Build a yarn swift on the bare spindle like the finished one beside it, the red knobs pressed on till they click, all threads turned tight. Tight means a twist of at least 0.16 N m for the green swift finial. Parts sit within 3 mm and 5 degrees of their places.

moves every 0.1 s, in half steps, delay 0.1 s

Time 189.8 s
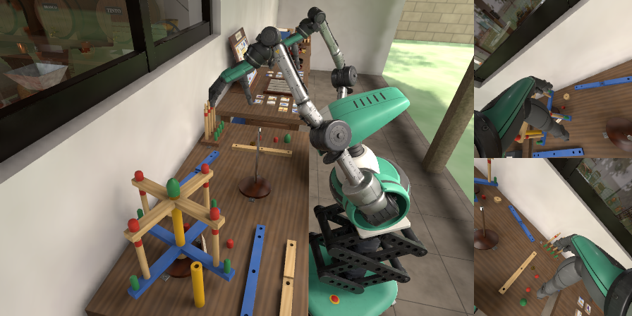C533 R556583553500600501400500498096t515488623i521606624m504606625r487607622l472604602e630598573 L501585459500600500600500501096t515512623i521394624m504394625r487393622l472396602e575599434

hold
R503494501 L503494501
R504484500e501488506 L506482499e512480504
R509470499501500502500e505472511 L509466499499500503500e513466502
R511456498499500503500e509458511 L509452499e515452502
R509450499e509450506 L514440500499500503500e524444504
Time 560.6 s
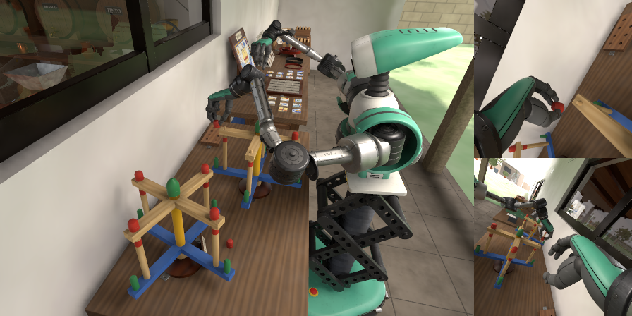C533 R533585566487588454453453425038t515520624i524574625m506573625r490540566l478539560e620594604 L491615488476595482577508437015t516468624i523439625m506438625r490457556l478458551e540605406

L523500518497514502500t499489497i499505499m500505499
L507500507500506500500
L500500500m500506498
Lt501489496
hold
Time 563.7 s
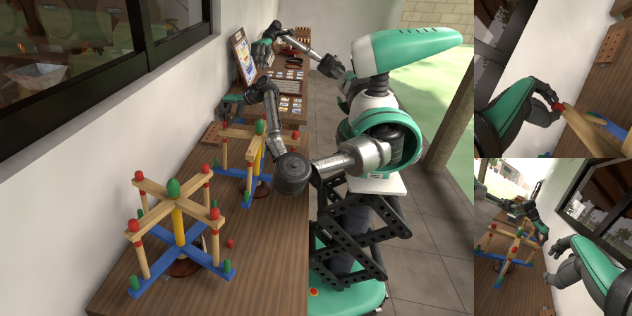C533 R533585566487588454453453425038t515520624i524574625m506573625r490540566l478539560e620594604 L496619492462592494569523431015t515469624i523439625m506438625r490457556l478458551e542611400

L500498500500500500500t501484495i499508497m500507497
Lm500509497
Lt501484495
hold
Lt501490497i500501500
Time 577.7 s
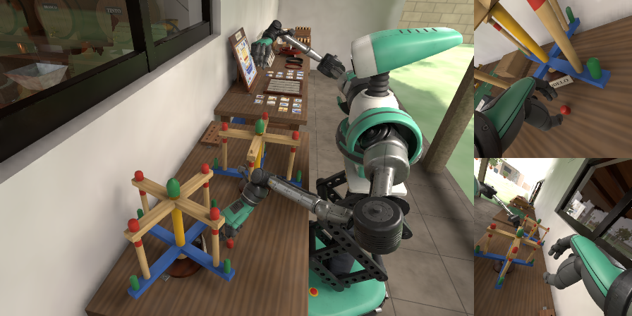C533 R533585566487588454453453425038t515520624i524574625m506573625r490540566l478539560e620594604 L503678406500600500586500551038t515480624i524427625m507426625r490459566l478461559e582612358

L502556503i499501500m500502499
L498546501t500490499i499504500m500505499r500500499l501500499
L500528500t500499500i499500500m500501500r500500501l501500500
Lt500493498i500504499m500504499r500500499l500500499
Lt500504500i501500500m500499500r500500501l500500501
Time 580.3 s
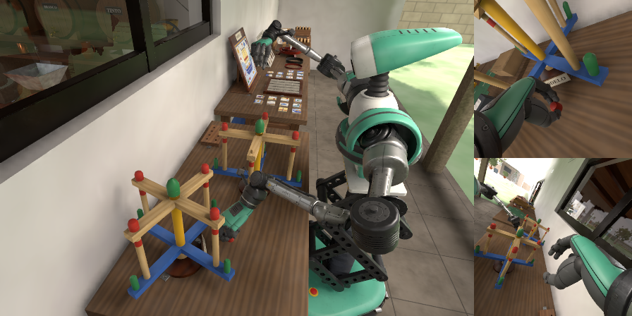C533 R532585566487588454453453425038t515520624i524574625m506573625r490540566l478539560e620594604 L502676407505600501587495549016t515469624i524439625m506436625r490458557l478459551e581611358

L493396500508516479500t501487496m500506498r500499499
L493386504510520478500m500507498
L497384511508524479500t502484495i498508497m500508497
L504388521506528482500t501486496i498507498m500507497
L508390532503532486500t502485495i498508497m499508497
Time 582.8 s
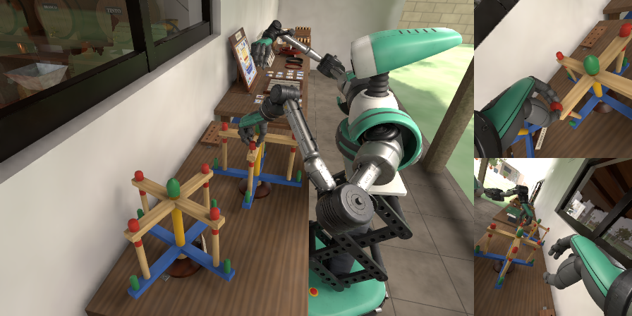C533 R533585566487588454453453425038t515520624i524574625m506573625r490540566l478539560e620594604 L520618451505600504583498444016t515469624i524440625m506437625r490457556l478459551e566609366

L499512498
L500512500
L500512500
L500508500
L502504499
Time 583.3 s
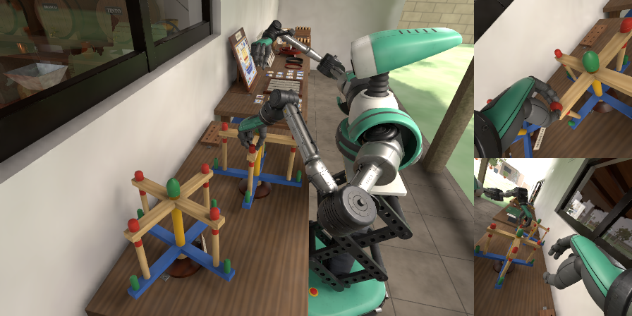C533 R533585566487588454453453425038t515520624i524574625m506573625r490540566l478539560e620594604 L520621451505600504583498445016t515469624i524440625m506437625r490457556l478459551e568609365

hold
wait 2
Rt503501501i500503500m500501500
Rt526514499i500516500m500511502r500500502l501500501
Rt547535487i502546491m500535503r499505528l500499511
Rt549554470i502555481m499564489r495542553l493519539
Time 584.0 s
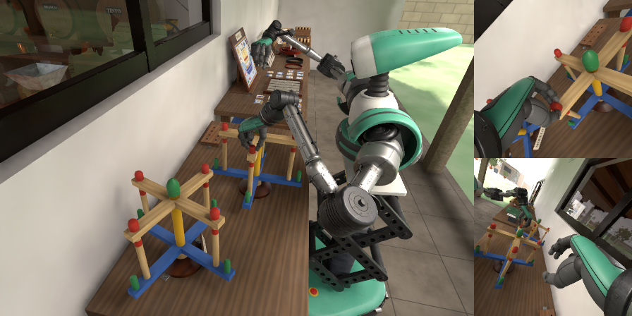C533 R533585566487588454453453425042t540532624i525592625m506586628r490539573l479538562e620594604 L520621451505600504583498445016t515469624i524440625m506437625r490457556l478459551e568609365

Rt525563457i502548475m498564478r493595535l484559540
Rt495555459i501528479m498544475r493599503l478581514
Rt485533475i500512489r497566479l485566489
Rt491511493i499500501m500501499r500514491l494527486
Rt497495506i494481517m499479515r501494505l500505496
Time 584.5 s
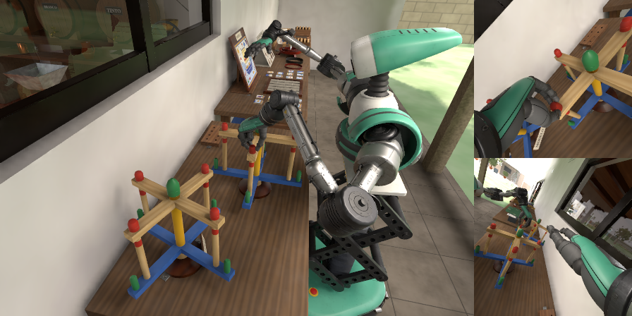C533 R533585566487588454453453425029t559602575i527641599m504651604r482641601l458618591e620594604 L520621451505600504583498445016t515469624i524440625m506437625r490457556l478459551e568609365

Rt495480512i491449528m499432520r502455519l503481512
Rt484467512i492422523m501403488r505415499l511445511
Rt472457502i496428509m503418459r507412463l518424482
Rt471461494m503458455r506445448l514441459
Rt481472494r503484461l511475459
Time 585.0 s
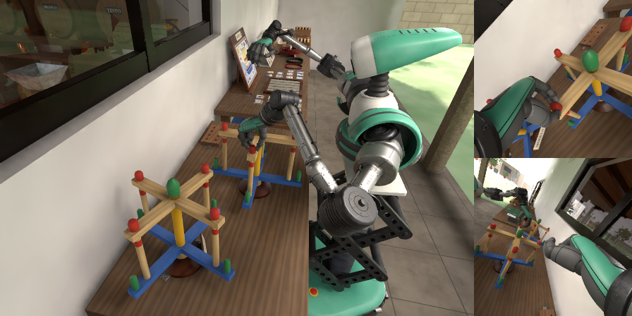C533 R533585566487588454453453425000t533559585i517554626m506545586r490541581l474541580e620594604 L520621451505600504583498445016t515469624i524440625m506437625r490457556l478459551e568609365

Rt490487497i500493498m500498492
Rt495497497m500500494r500500496
Rt496498498i500497499 Lt500494498i499503499m500503499
Rt498498499i500501500r500500499 Lt500499500i500501500m500501500
Rt499498499i500501500 Lt500501500i500499500m500499500
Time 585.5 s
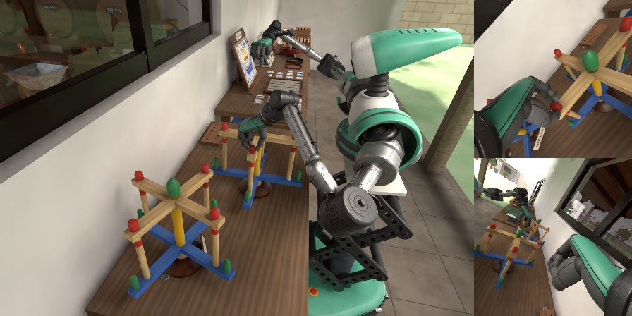C533 R533585566487588454453453425000t522546581i517547624m506543575r490540567l478538560e620594604 L520621451505600504583498445017t515470624i524440625m506437625r490457556l478459551e568609365

Ri500499500 Lt500501500i500498500m500498500
Ri500499500 Lt500502500i500497500m500497500
Lt500502500i500497500m500497500
Lt500503500i500497500m500497500
Lt500502500i500496500m500499500r500502503l501502502
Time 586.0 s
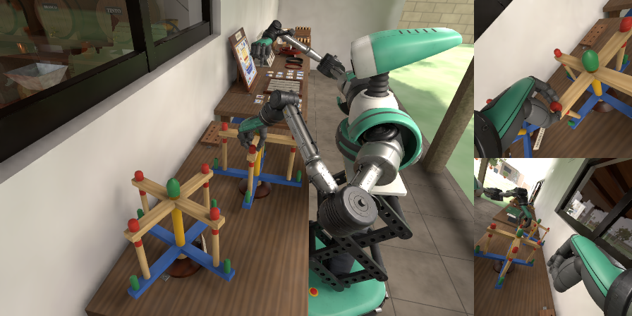C533 R533585566487588454453453425000t521544580i517547624m506543574r490540566l478538560e620594604 L520621451505600504583498445023t515472624i524436625m506433625r490457556l478459551e568609365

Lt500501500r500502506l500502505
Lr500502506l500501504
L500490500t500504500i499495500m500496500r500500503l499499504
L499468498t500506500i499494500m500494500r500500502l501500504
L497452499r500500502l501501504e481484514
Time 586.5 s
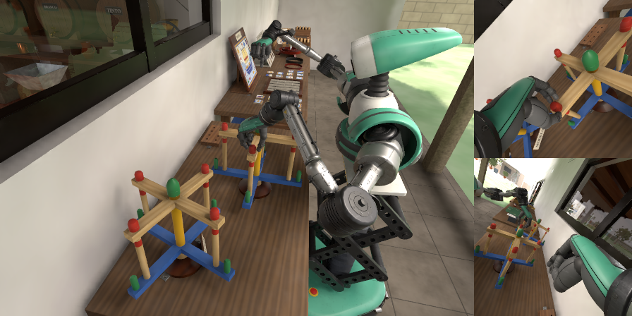C533 R533585566487588454453453425000t521544580i517547624m506543574r490540566l478538560e620594604 L520620451505600504583498445030t515475624i524431625m506431625r490459562l478460556e567609366

L497450499e479484515
L499460498r500500502
Lr500500502
L500494500r500500502
hold
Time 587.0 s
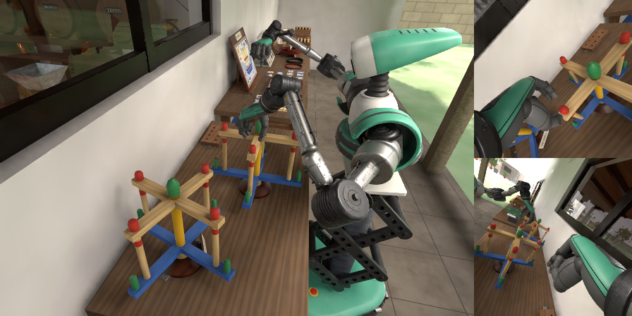C533 R532585566487588454453453425000t521544580i517547624m506543574r490540566l478538560e620594604 L519610451505600504583498445038t515480624i523427625m506427625r490460566l479461559e564607368

hold
Lt503499500i501497500
Lt527486498i502481500m500489502r500500502l500500501
Lt548465487i503456492m500471503r498494531l500502511
Lt549445470i502445482m499438490r494454554l493482538
Lt524436457i501453476m498438481r487407536l483440540
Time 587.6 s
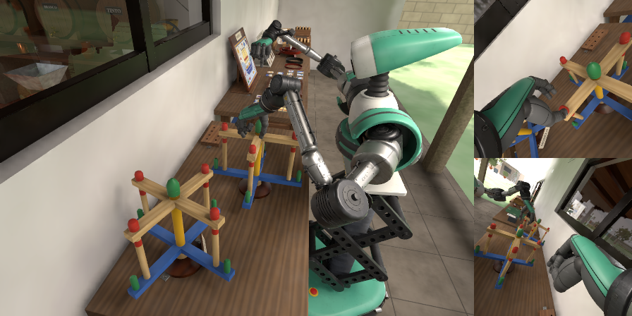C533 R533585566487588454453453425000t521544580i517547624m506543574r490540566l478538560e620594604 L519610451505600504583498445044t551460620i526397623m506407629r493460583l479463566e563607368

Lt494445460i500472479r492402501l479419515
Lt486468476i500487487r497437478l485433489
Lt493490492i499500499m500492492r501487492l495477489
Lt499506505i494521517m499514509r500506505l500496497
Lt496521513i491553529m499564516r504544519l502518511
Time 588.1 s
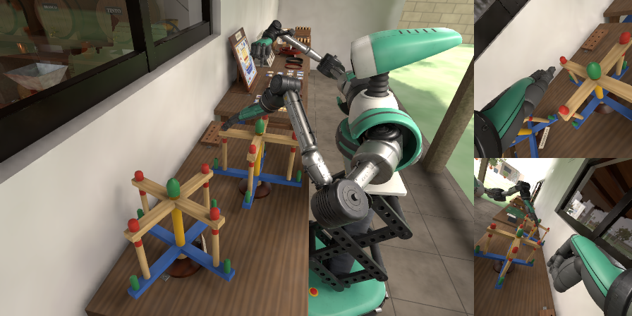C533 R532585566487588454453453425000t521544580i517547624m506543574r490540566l478538560e620594604 L519610451505600504583498445028t560399575i526361601m504352607r479361603l459383591e563607368

Lt484534513i492579523m501598488r508584499l510552509
Lt471543503i497571509m502584461r510587463l517574481
Lt470537494i499541499m503542455r507555447l515559460
Lt479524492r503517461l511526461
Lt488513495i500504499m501503493l504503481
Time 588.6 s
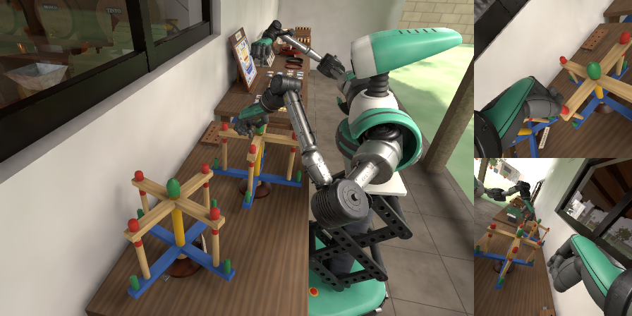C533 R533585566487588454453453425000t521544580i517547624m506543574r490540566l478538560e620594604 L519610451505600504583498445000t530447585i517448626m506456582r490459574l476461571e564607368

Lt494505497m500500494r500500496l501500494
R501504490 L500498500501504502500t497502498
R503514470502500499500 L501498497504514507500t498501499i500503499
R504526446506500499500 L502500496509526511500t499501499m500500499
R506536423509498499500 L503500493515536512500
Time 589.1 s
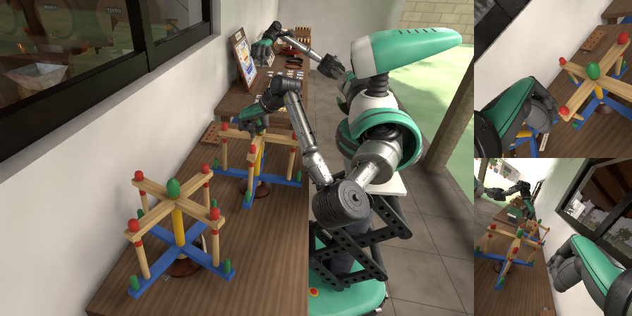C533 R533587563488588454453454425000t521544580i517547624m506543574r490540566l478538560e621595604 L519610451502600505579502439000t521455580i517451625m506456574r490460566l478461560e567607366

R507542409509498499500 L503500493517544513500
R506546404508498497500 L502500492520546513500
R506548404508498497500e492500498 L500502493522546512500
R506548404508498497500e486498497 L500500493522544510500
R506548404507498500500e483498496 L500500496520540509500
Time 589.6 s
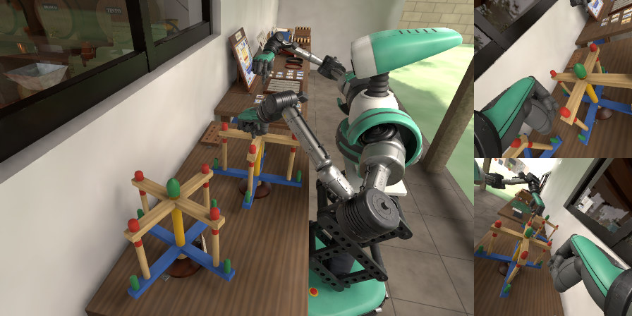C533 R534599539490592462453462420000t521544580i517547624m506543574r490540566l478538560e620596604 L519610450496597523549521416000t521456580i517452625m506456574r490460566l478461560e579606358

R506546407507498500500 L500502496516532507500
R504538420506500499500 L498500497512522504500
R503530437506500499500
R504520457
R503510482
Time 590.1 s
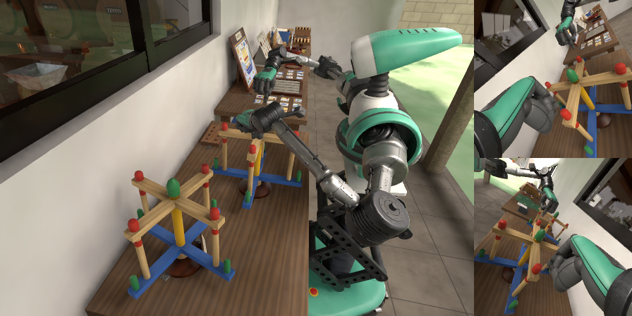C533 R536609518492594468454468418000t521544580i517547624m506543574r490540566l478538560e613596602 L519610449498594534530533410000t521456580i517452625m506456574r490460566l478461560e580606358

R502502496
hold
hold
R500512500 L500514500
R502524499 L500526500
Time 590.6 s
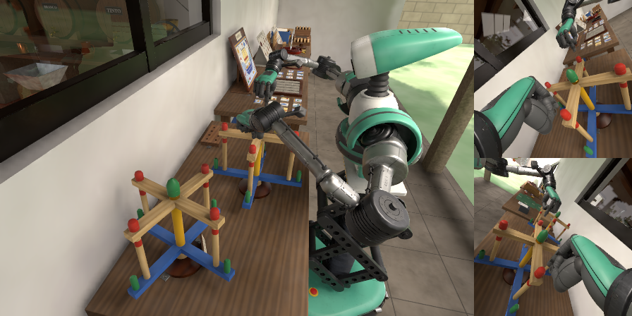C533 R536610517491594467454467418000t521544580i517547624m506543574r490540566l478538560e614596602 L519610449498594534530533410000t521456580i517452625m506456574r490460566l478461560e580606358

R502530499 L500530500
R502526499 L500524500
R500522500 L500522500
R500518500 L500518500
R500516500 L502516499
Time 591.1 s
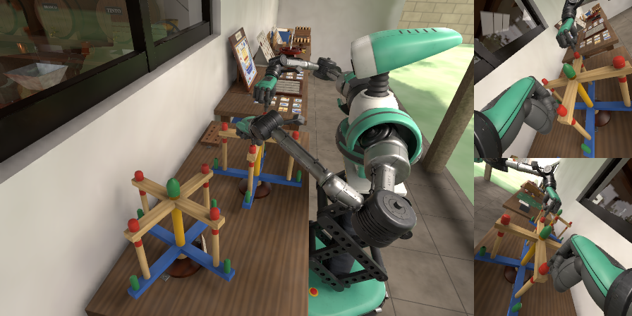C533 R536617517491594467454467418000t521544580i517547624m506543574r490540566l478538560e615598603 L519617450498594534531533411000t521456580i517452625m506456574r490460566l478461560e583605356

R501518502 L502518499i500501500
Ri500501500
L497516502
Ri500501501
hold
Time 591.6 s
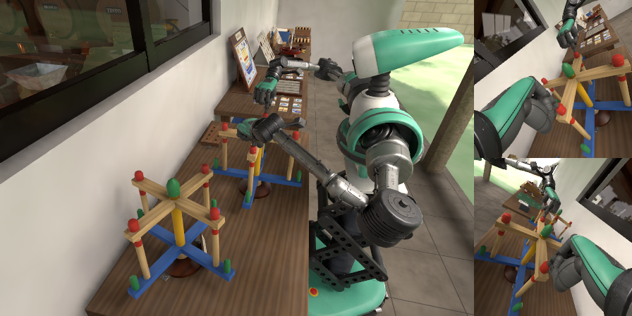C533 R536617517491594467454466418000t521544580i517548624m506543574r490540566l478538560e615598603 L519618449497594534530534411000t521456580i517452625m506456574r490460566l478461560e584604356

hold
R497510499i500499500 L498510501
R496506498 L498504501
R496504498 Li500501500
hold
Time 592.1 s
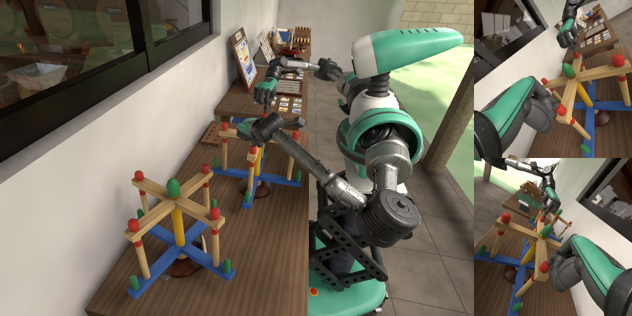C533 R536617517491594467454467418000t521544580i517549625m506543574r490540566l478538560e615598603 L519618449498594534530533411000t521456580i517453624m506456574r490460566l478461560e583605356

Ri500498499
hold
Ri500498499
hold
R496504500i500498499 L504504500
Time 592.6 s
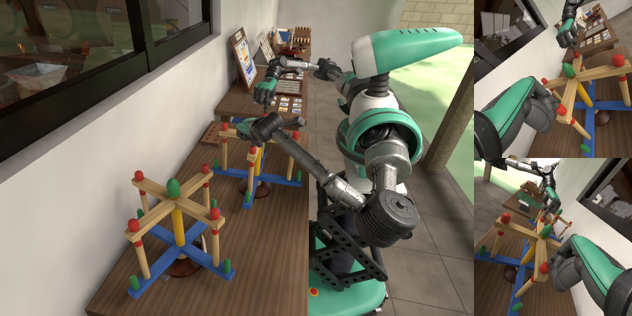C533 R536617517491594467454467418000t521544580i517548624m506543574r490540566l478538560e615598603 L519617449498594534530533411000t521456580i517452625m506456574r490460566l478461560e583605356

R489504502 L509504499
R489504502 L509506499
Ri500499500
hold
hold
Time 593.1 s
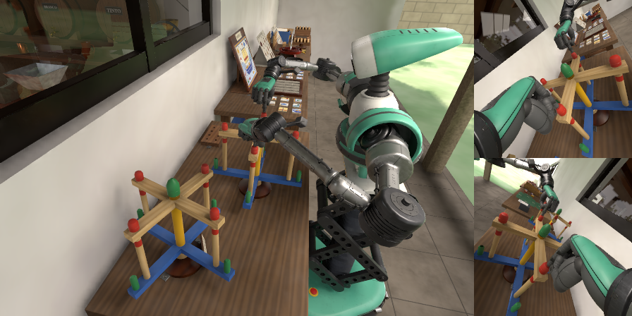C533 R535617518491594467454467418000t521544580i517547624m506543574r490540566l478538560e614598602 L521617449498594534530533411000t521456580i517452625m506456574r490460566l478461560e585603355

R497506499i500498499 L502504499
R496506500
hold
Ri500499500 L500506500
hold
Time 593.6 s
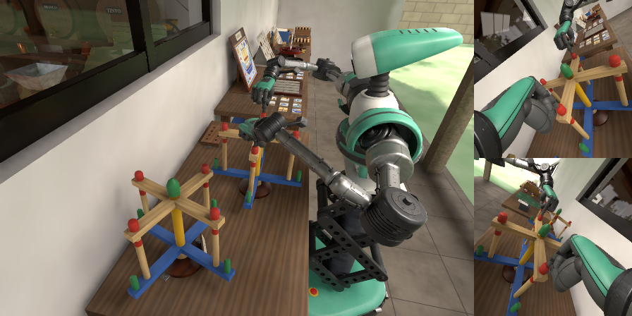C533 R534617518491594467454467418000t521544580i517546624m506543574r490540566l478538560e613598602 L521617449498594534531533411000t521456580i517452625m506456574r490460566l478461560e586602355

hold
R502504499i500501500 L497506502i500502499
R506504499 L492506503
Li500502499
R502504499 L496504500i500501500
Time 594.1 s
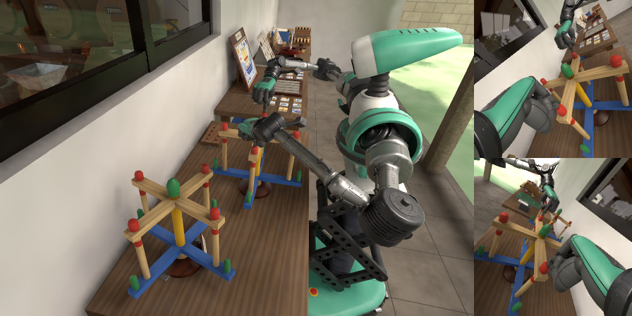C533 R535617518491594467454467418000t521544580i518546624m506543574r490540566l478538560e614598602 L520617449498594534530533411000t521456580i517453624m506456574r490460566l478461560e585603356

Ri500501500 Li500499500
R500504500 Li500501500
hold
R500500500e499490498 L500500500
R500492500 L500494500
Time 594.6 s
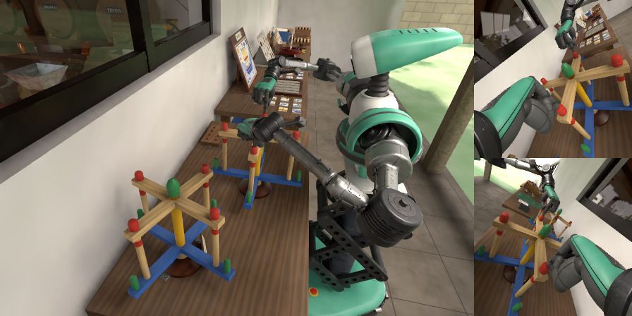C533 R535617517492594467454467418000t521544580i518545624m506543574r490540566l478538560e614598602 L520617449498594534530533410000t521456580i517453624m506456574r490460566l478461560e584604356

R500478500 L500480500
R502460499500498500500i499504501 L499460503i500499500
R513456480500490500500i499503501 L487458520500496500500
R531472448500476500500i500501500 L466474552500492500500
R544492423500466500500i500502501 L449492577500490500500
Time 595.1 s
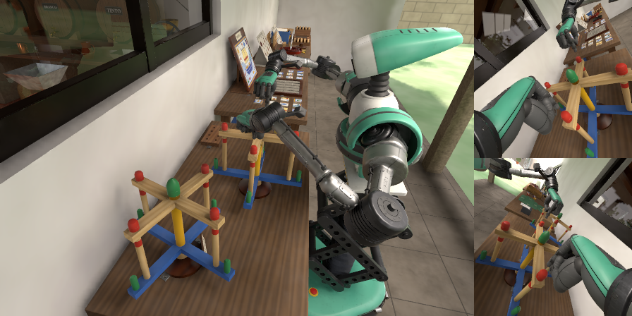C533 R538609513494594467460467414000t521544580i518546624m506543574r490540566l478538560e610595601 L517610454497594533533532411000t521456580i518455624m506456574r490460566l478461560e575610361

R550500414500462500500 L443498587500488500500i500498501
R554502412500460500500i500502501e447494476 L443500590500486500500
R555500411500460500500i499501500 L446500590500486500500e430506569
R554500412500460500500 L446500588499486503500e438500571
R553500415499462498500 L447500585499486503500e446498572
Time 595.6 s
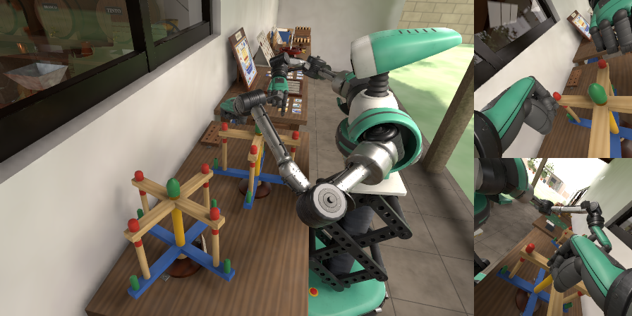C533 R552609490506594468493468405000t521544580i517547624m506543574r490540566l478538560e596594594 L503610477494595532543531415000t521456580i518453624m506456574r490460566l478461560e554616380

R546502426499466498500 L452502575501488502500
R533502444497474499500 L462504557501490502500
R521498466498484501500i500499500 L477500535
R511498484 L491500515
Ri500501500
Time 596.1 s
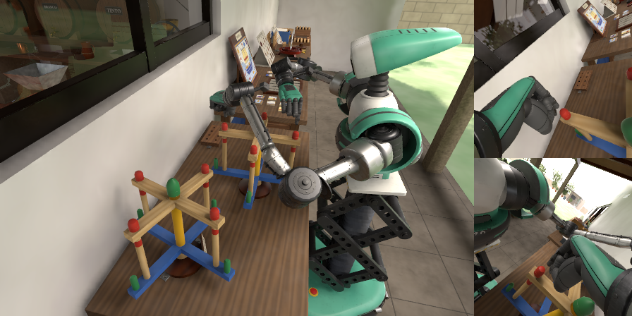C533 R560610478512594469512468406000t521544580i517547624m506543574r490540566l478538560e586594586 L494611490492594532548532418000t521456580i518453624m506456574r490460566l478461560e547615392

Ri500501500
hold
R501508502i500502501 L500508500
R501522502i500502501 L500520500
R501530502 L502528499
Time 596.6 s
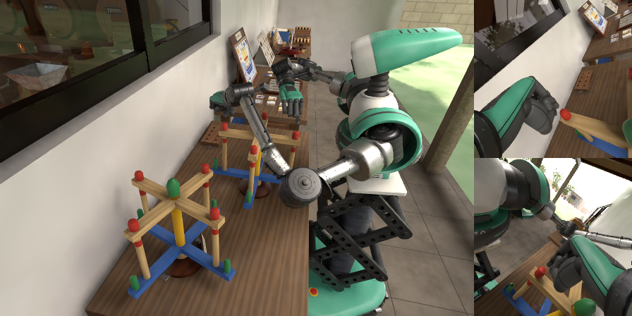C533 R561612478512594469511468406000t521544580i518547624m506543574r490540566l478538560e586595587 L494612490491594532548532418000t521456580i518453624m506456574r490460566l478461560e547616391

R501528502 L501528497
R500524500 L499522498
R500520500 L500520500
R500518500 L501518502
R501516502 L500516500i499499500
